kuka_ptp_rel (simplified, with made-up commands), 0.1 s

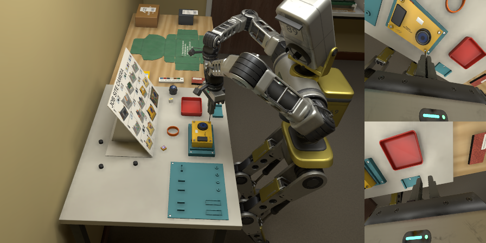R joints 104 69 -100 123 -84 89 -126, 360 -271 123, 0 0 -100, 0 -100 0, 16. L joints 127 -1 -122 101 128 -57 104, 351 -45 123, 0 0 -100, 41 -91 0, 2. Torso joints 376. Base. Camera 476 947 942, 0 -75 -67, -100 -3 4

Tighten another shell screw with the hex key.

R: PTP_REL {A1 0.00, A2 -0.13, A3 0.00, A4 -0.10, A5 0.03, A6 0.02, A7 0.03}
L: PTP_REL {A1 1.34, A2 -1.03, A3 -1.60, A4 -0.05, A5 2.38, A6 1.52, A7 11.07}
L: GRIP(0.0)
